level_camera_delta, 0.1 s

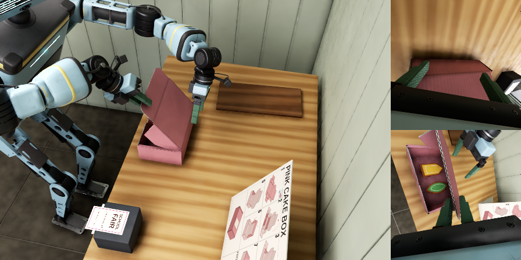R -165 876 850, 62 78 12, 78 -60 -16, 16. L 2 1009 926, -17 91 -38, -18 -41 -89, 110. Base. Camera 1118, 0 77 64, 100 1 0

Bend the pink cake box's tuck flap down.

R506501523500500500500 L500503496500500500500 B500500500
